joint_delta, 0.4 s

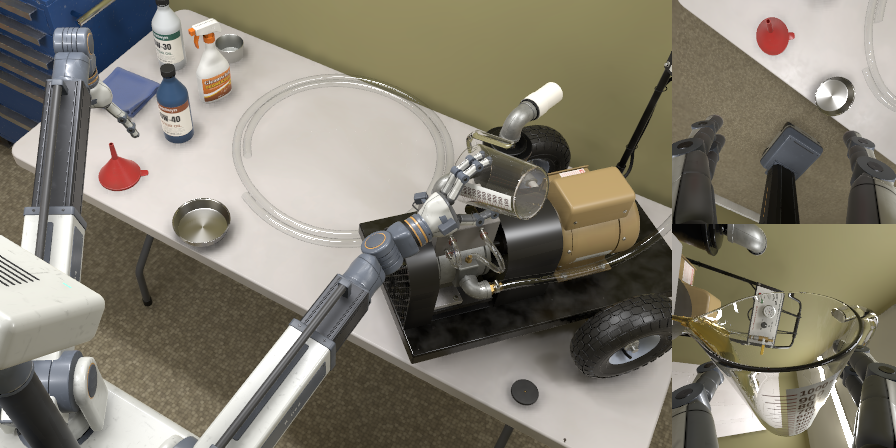R joints 3 93 102 58 31 -83, 770 -320 502, 81 -49 32, -8 45 89, 112, tips 0 -69 145, 12 61 147, -12 59 147. L joints 33 108 244 0 -108 90, 581 514 356, 0 0 -100, 54 -84 0, 126, tips 0 75 145, 12 -74 147, -12 -74 147. Torso joints 628. Camera -203 -505 1554, 55 29 -79, 50 -86 4

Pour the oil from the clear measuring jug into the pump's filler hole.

R499496501458495492485t500533504i500472501m500471501
